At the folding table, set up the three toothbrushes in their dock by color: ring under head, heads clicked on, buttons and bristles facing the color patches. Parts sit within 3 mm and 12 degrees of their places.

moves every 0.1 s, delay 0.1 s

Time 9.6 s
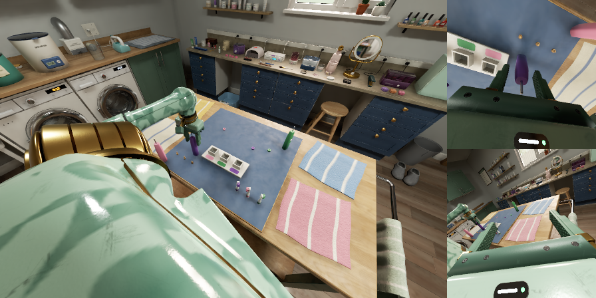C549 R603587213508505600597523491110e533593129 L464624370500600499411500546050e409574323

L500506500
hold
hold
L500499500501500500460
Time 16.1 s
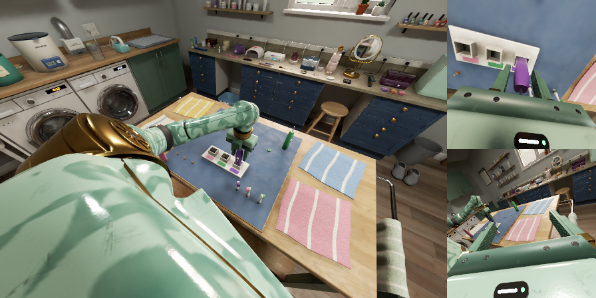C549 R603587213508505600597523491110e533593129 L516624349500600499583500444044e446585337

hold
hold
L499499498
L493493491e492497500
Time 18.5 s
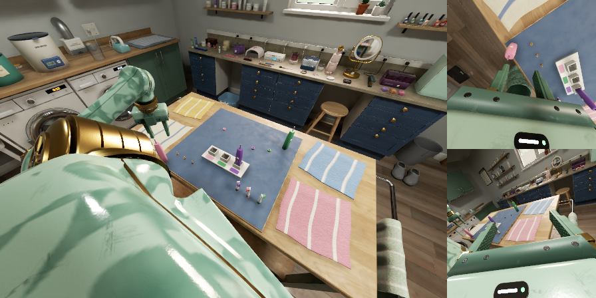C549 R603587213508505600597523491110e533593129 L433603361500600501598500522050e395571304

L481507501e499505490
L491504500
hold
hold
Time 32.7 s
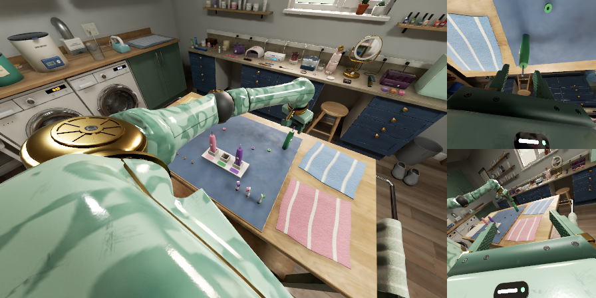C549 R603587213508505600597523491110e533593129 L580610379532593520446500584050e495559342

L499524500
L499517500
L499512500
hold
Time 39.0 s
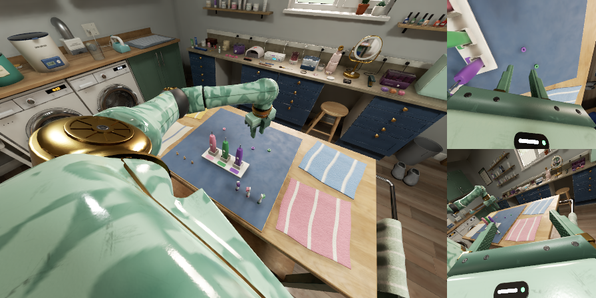C549 R603587213508505600597523491110e533593129 L538613371507599515589487544034e461561351

L534542508511513510500
L531539507510512509500
L527535506509511508500
L521528505507509507500
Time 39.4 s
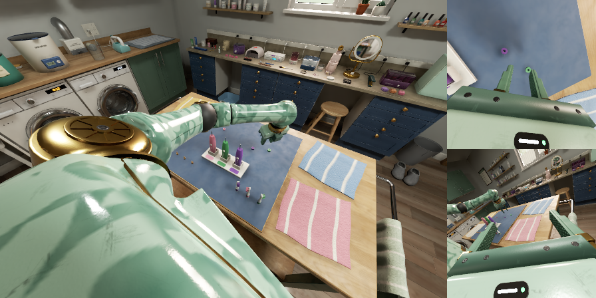C549 R603587213508505600597523491110e533593129 L551628374498596527596494528034e482569344

L515521503505506505500
L508513502
L503506501
hold
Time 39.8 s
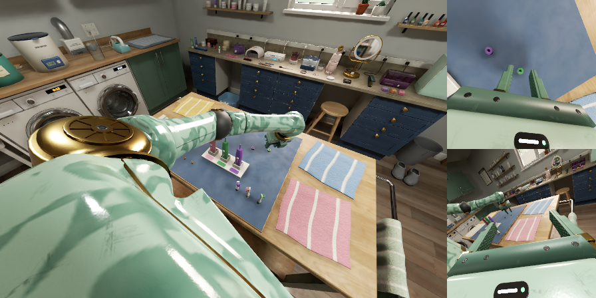C549 R603587213508505600597523491110e533593129 L558637376493594534598500519034e493571338

hold
hold
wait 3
L499501500
hold
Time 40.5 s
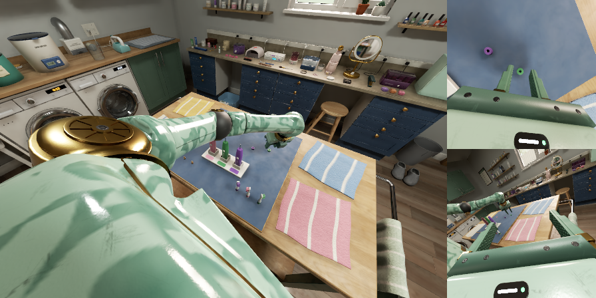C549 R603587213508505600597523491110e533593129 L558637376494594534598500519034e493571338

hold
hold
L500507499499501500500
L499514499
L500515499
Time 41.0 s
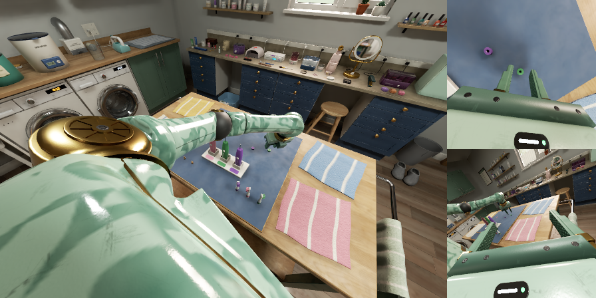C549 R603587213508505600597523491110e533593129 L558638376494594534598500519034e494572338

L500510500
L500505500
hold
hold
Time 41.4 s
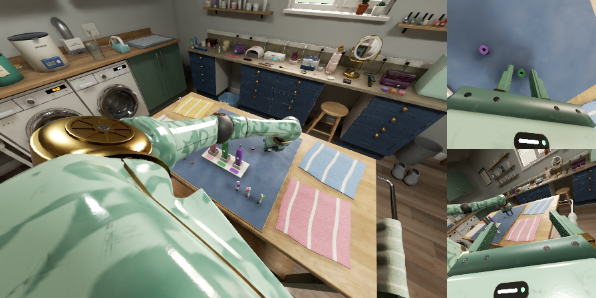C549 R603587213508505600597523491110e533593129 L558643375494594533598500518034e495573336

L500500500500500500466
hold
hold
hold
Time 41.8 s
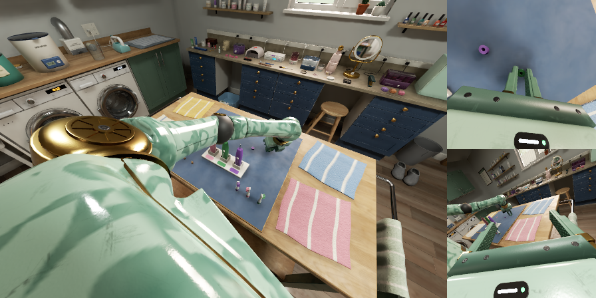C549 R603587213508505600597523491110e533593129 L558644375494594533598500518015e495573336

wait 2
L496488498500501500500
L491475496500503500500
L482465493500506500500
L474460490499509500500
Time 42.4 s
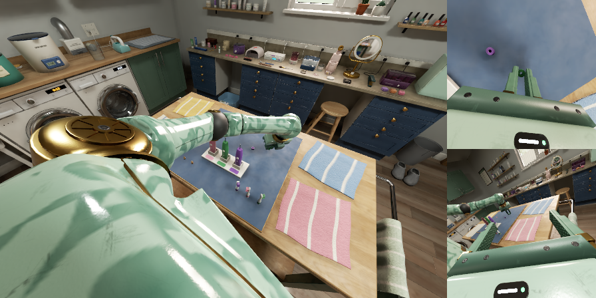C549 R603587213508505600597523491110e533593129 L556637374495594534599500515015e491572339

L469457488499510500500
L466457487499511501500e456478520
L464458487499511501500e457477516
L462460487499511501500
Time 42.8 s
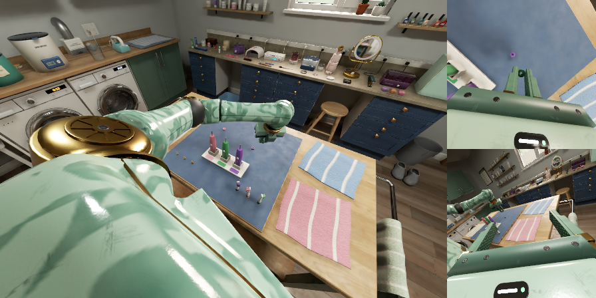C549 R603587213508505600597523491110e533593129 L543619369501594535600499500015e473567347

L459464487499511501500
L457467487499511501500
L454471487499511501500
L452476487499511500500
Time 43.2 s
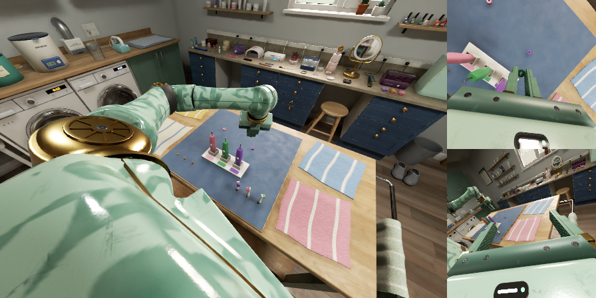C549 R603588213508505600597523491110e533593129 L526605364506594534599500484015e453558351

L452483486499510500500
L454491486499509501500
L462498487499507501500
L471503490499505500500
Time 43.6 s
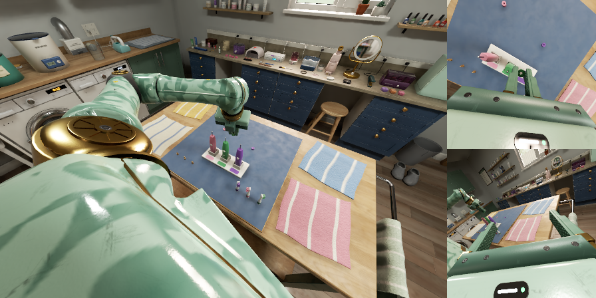C549 R603587213508505600597523491110e533593129 L509599359510594533596500471015e432548348

L482504494
L491502497500501500500
L497501499
hold
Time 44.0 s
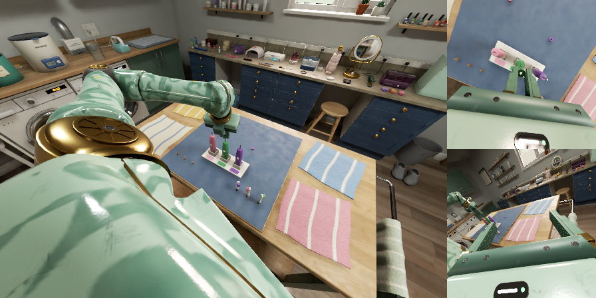C549 R603587213508505600597523491110e533593129 L500600357512594532594500467015e422543345

hold
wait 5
L501501505
L503503509
L503505508
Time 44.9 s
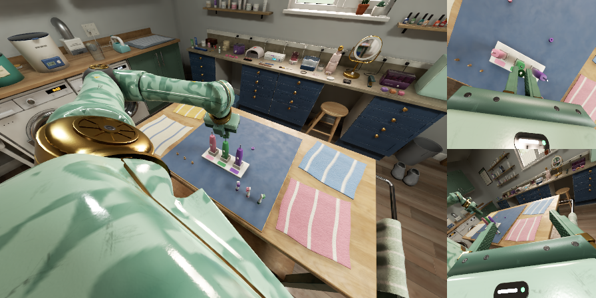C549 R603587213508505600597523491110e533593129 L501600357512594532594500467015e422544345

L501506504
L500508501
L500509500
L500512500
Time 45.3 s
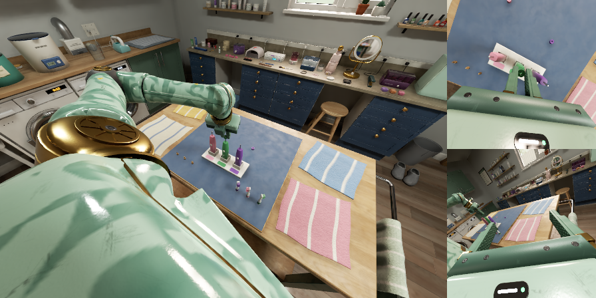C549 R603587213508505600597523491110e533593129 L501604359512594532594500467015e423545345

L500515500
L500515500
L500511500500500500514
L499506499
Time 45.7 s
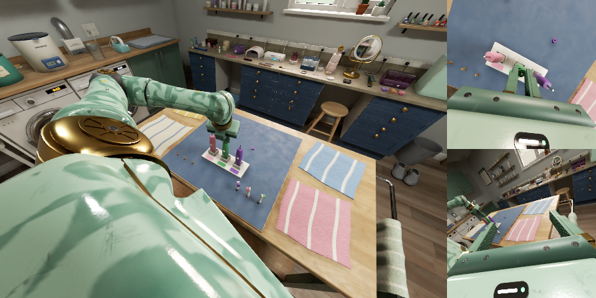C549 R603587213508505600597523491110e533593129 L502609359512594532594500467015e424547345

hold
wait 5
L501499500
hold
hold
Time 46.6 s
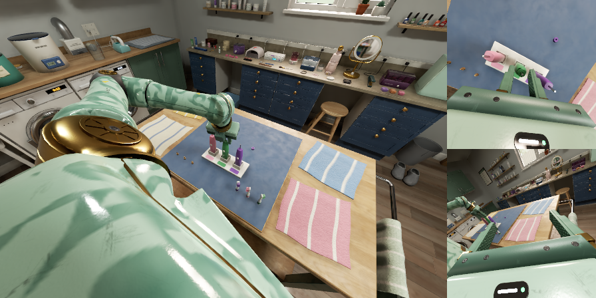C549 R603587213508505600597523491110e533593129 L501610359512594532594500467029e424547345

hold
L504493508
L509488517
L518494526
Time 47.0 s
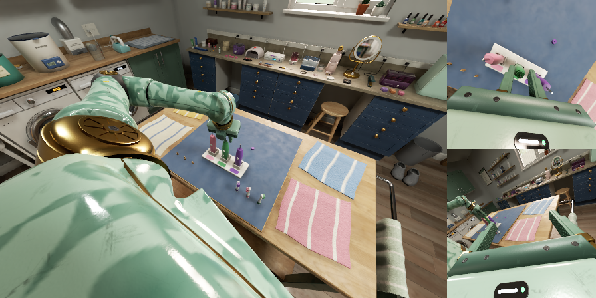C549 R603587213508505600597523491110e533593129 L503608362512594532594500467029e425547345

L526506531500500500503
L529518533500498500500
L529524531500495500505
L530529526499493500500
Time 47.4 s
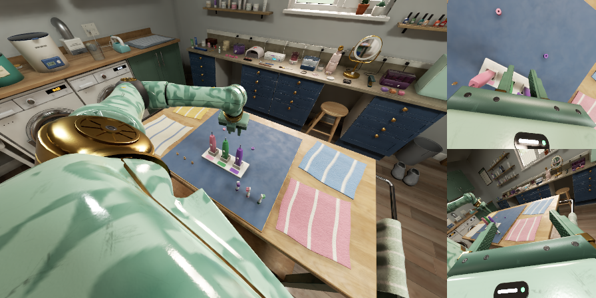C549 R603588213508505600597523491110e533593129 L513612374511594531595500469034e434553348

L531532522499491500500
L532534515499490501500
L533534508499491501500
L531531500500492500500
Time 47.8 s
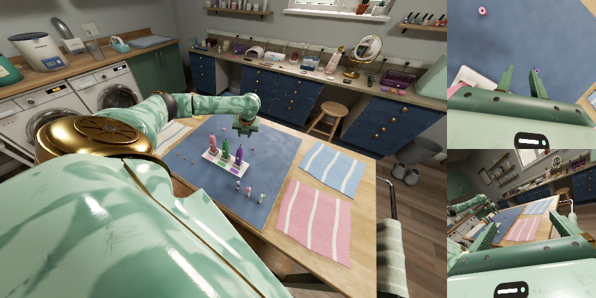C549 R603587213508505600597523491110e533593129 L526626382505595530598500482034e451563349

L527527494500492500500
L520521490500494500500
L515515491500496500500
L508509494
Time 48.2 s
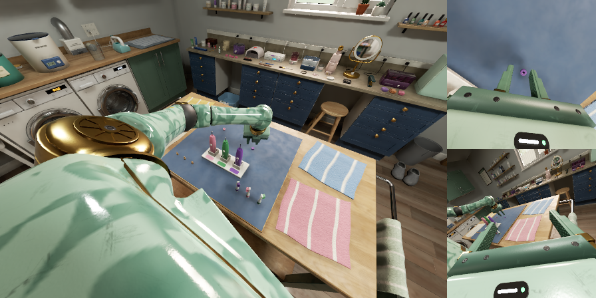C549 R603588213508505600597523491110e533593129 L536636380502596529600500491034e465570347

hold
L500500499
hold
hold
L500508500
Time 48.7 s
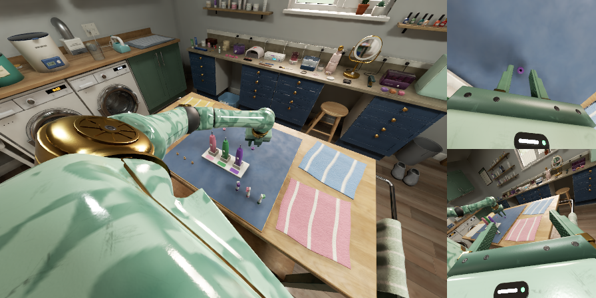C549 R603588213508505600597523491110e533593129 L538638379502596529600500492034e468572346

L500515500501500499500
L500515500
L500510500
L500506500
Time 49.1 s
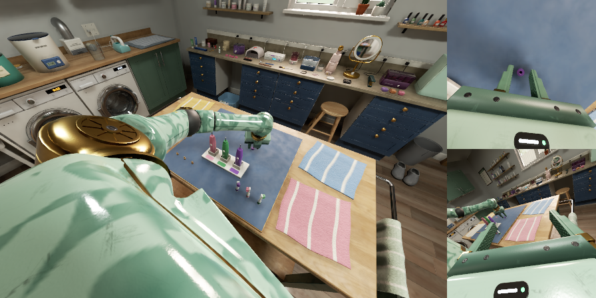C549 R603587213508505600597523491110e533593129 L538643379503595530600500492034e469574345

hold
hold
L500499500500501500466
hold
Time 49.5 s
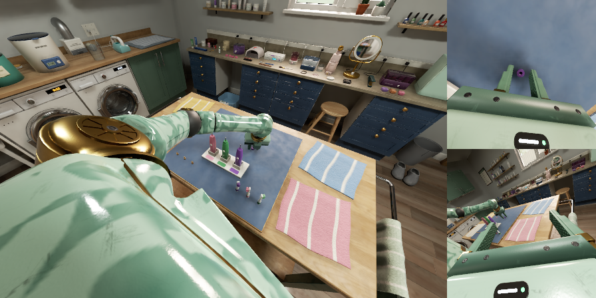C549 R603588213508505600597523491110e533593129 L538644379503595530600499492034e469574344

L500499500500500500500
hold
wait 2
L498489497
L495477494
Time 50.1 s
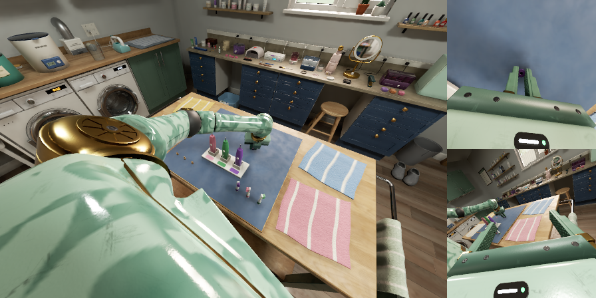C549 R603588213508505600597523491110e533593129 L538644379503595530600500492014e469574344

L491466488500501500500e483483510
L486461483499503500500
L484457479499508501500
L483456478499513501500
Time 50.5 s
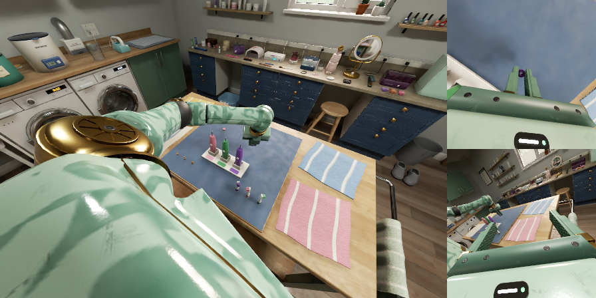C549 R603588213508505600597523491110e533593129 L534629374504595530599499488014e462568348

L484454478499516501500
L483455477499517501500
L482457476499517501500
L480460474499516501500
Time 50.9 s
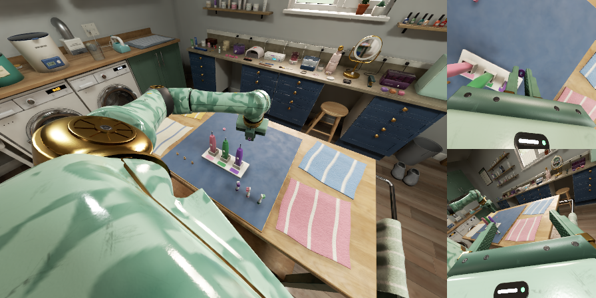C549 R603588213508505600597523491110e533593129 L527610364510595528594500466014e450559351

L478469472499515501500
L478480471499514501500
L481492474499511500500
L485501478499507500500
